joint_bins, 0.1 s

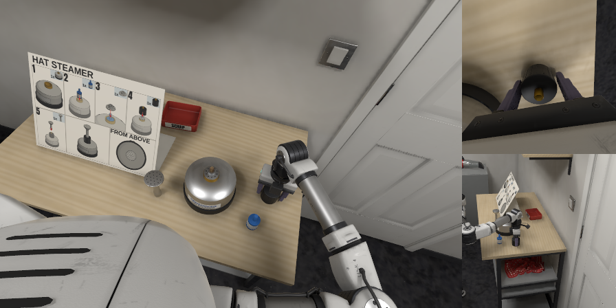R joints 71 93 -86 119 -86 93 -141, 657 -88 825, 0 0 -100, 15 -99 0, 67. Torso joints 530. Base. Camera 223 -55 1548, 57 17 -81, 44 -89 12

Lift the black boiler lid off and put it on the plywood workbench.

128 128 128 128 128 128 128 168 128 128 128 128
